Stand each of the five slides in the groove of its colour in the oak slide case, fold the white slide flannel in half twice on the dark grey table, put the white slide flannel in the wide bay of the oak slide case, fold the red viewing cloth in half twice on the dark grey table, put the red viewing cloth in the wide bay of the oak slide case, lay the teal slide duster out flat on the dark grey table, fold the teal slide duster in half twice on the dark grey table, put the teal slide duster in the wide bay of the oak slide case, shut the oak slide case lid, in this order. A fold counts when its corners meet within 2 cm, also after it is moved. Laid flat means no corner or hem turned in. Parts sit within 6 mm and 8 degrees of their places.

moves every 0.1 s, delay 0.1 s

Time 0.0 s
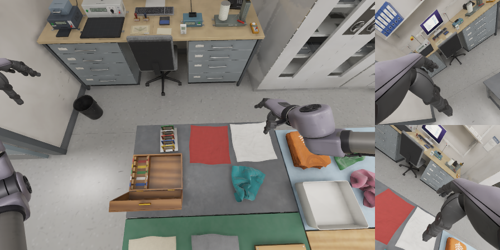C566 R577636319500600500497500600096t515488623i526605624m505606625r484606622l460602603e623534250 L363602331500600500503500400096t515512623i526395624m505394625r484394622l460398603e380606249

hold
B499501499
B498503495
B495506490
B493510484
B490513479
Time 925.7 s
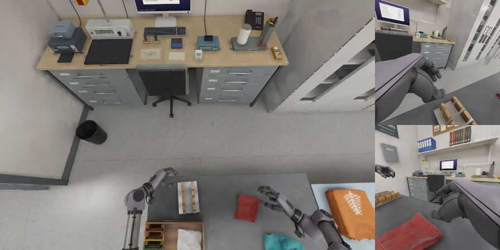C566 R605721240427567513481462591053t517535625i526602626m505604625r489540566l473538560e615631194 L485706265575566496487509401029t515475624i522431625m505432625r489460566l473462560e454645170

hold
R498500499501497499500
R496500497503493497500
R494500497504490496500
R494500496504490496500
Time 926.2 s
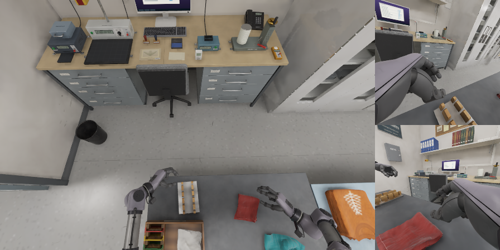C566 R604722240427568510476461589053t517535625i526602626m505604625r489540566l473538560e615631194 L485706265575566496487509401029t515475624i522431625m505432625r489460566l473462560e454645170

R494500496504489496500
R493501496504489496500
R493501496505488496500
R492501495505487496500
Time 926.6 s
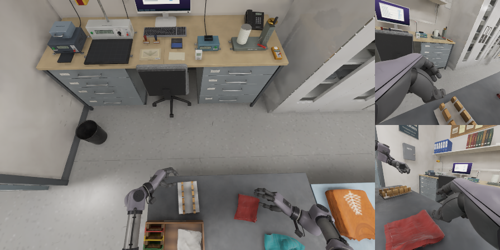C566 R601722238431572503460457581053t517535625i526602626m505604625r489540566l473538560e615631194 L485706265575566496487509401029t515475624i522431625m505432625r489460566l473462560e454645170

R492501495505486495500
R491501495506486495500
R491501495506485495500
R491502494506485495500
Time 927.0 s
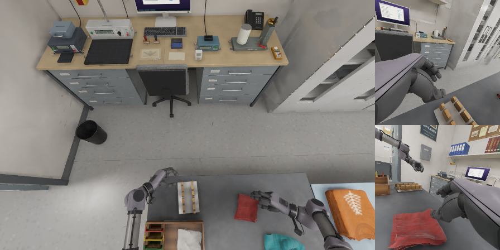C566 R598723235436577496442455567053t517535625i526602626m505604625r489540566l473538560e615631194 L485706265575566496487509401029t515475624i522431625m505432625r489460566l473462560e454645170

R491502494506485494500
R490502494506485494500
R490502494506484494500
R490502494506484494500
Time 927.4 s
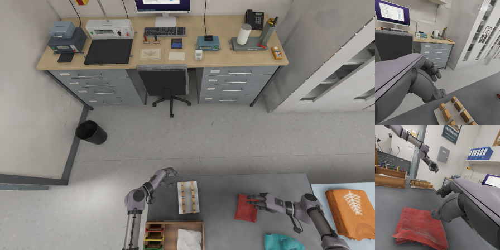C566 R594724232444582490424455548053t517535625i526602626m505604625r489540566l473538560e614630192 L485706265575566496487509401029t515475624i522431625m505432625r489460566l473462560e454645170

R489502493506484494500
R489502492507483494500
R488502492507483494500
R488503491506484494500
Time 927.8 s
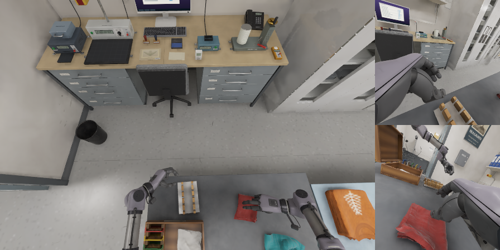C566 R590725229455588486412459523053t517535625i526602626m505604625r489540566l473538560e613631188 L485706265575566496487509401029t515475624i522431625m505432625r489460566l473462560e454645170

R488503491506484494500
R488503491506484494500
R488504491507483494500
R488505491506484495500
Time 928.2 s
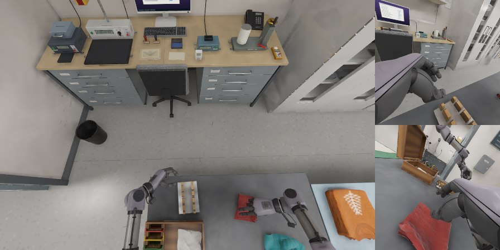C566 R585726225467593485406467497053t517535625i526602626m505604625r489540566l473538560e610632184 L485706265575566496487509401029t515475624i522431625m505432625r489460566l473462560e454645170

R489505492506484494500
R490504493506484494500
R492504494506485494500
R493505495506485495500
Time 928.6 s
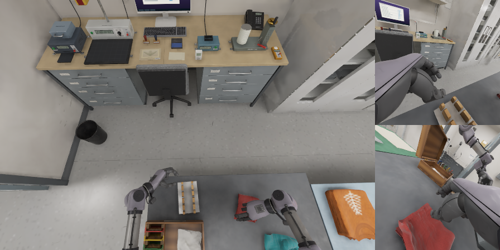C566 R581729222479597488407476471053t517535625i526602626m505604625r489540566l473538560e603635179 L485706265575567496487509401029t515475624i522431625m505432625r489460566l473462560e454645170

R495506496506486495500
R496506498505487495500
R498506498503490496500
R499506500502494497500
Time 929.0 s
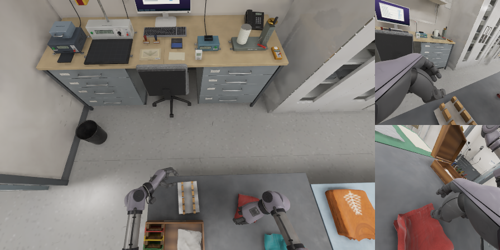C566 R579731220488599493414486450053t517535625i526602626m505604625r489540566l473538560e595638176 L485706265575567496487509401029t515475624i522431625m505432625r489460566l473462560e454645170

R500507500501497499500
R500508500
R499508500
R499508500
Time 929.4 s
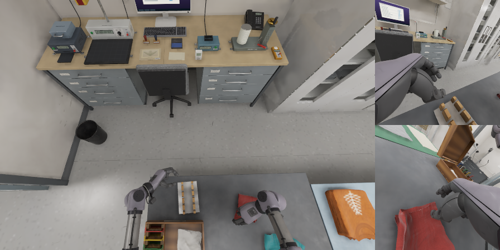C566 R579734220491599494417489445053t517535625i526602626m505604625r489540566l473538560e591640177 L485706265575566496487509401029t515475624i522431625m505432625r489460566l473462560e454645170

R500508499
R501507500
hold
hold
